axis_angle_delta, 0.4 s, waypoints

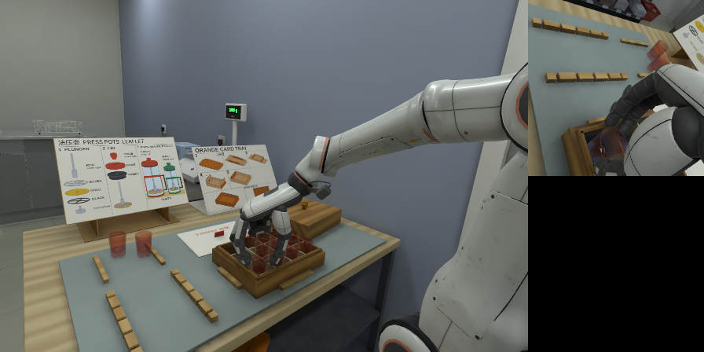R 442 -10 933, 0 0 -100, 72 69 0, 44, tips 22 34 177, 34 99 178, 9 99 179, -14 60 81, -31 58 73. Base. Camera 4 405 1278, 71 -66 -23, -67 -74 6

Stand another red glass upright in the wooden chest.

position: 0.0 -0.1 0.8; gripper: 5.0; thumb: 0.0 -0.3 0.0; index: 0.0 0.2 0.0; middle: 0.0 0.3 -0.1; ring: 0.0 -0.3 1.0; little: 0.0 -0.2 0.9
base: 0.0 0.0 0.0
